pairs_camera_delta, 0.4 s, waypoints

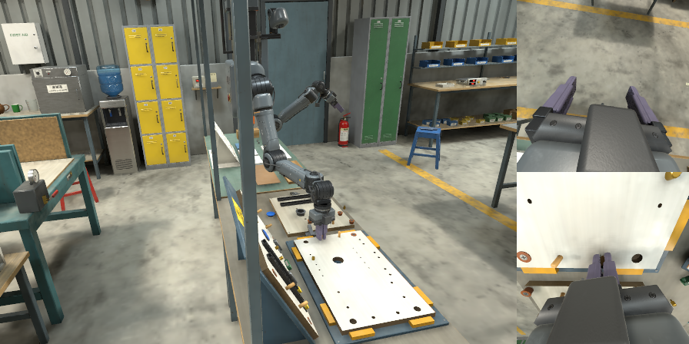R 258 264 1405, 3 93 37, -92 18 -36, 8. L 525 -420 2242, 70 58 42, 19 42 -89, 94. Base. Camera 821, -4 -93 -37

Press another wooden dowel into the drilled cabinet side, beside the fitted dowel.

R: position x=-3 y=+12 z=+13 rotation rx=+0.6 ry=-0.1 rz=+0.2 grip=-8 | L: position x=-1 y=-2 z=+1 rotation rx=+0.1 ry=+0.0 rz=+0.0 | base forward=+0 left=+0 turn_left=+0.0
